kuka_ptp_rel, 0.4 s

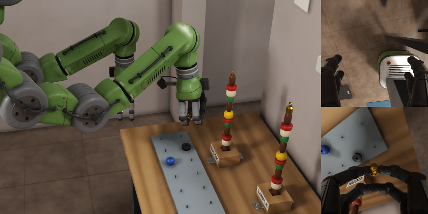R joints -30 28 22 66 117 141 83, 574 53 75, 17 -6 -98, 34 94 0, 9, tips 18 -12 130, 18 13 131, -18 5 129, -18 -5 129. L joints 14 -33 59 87 60 -147 133, 383 271 4, 0 0 -100, -5 -100 0, 126, tips 18 74 147, 18 -74 147, -18 -74 147, -18 74 147. Torso joints 602. Base. Camera 384 -1052 843, 7 84 -54, 100 -8 0

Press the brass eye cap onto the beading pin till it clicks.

R: PTP_REL {A1 3.11, A2 0.70, A3 15.58, A4 -9.30, A5 -13.96, A6 16.77, A7 -18.02}
R: GRIP(0.0)
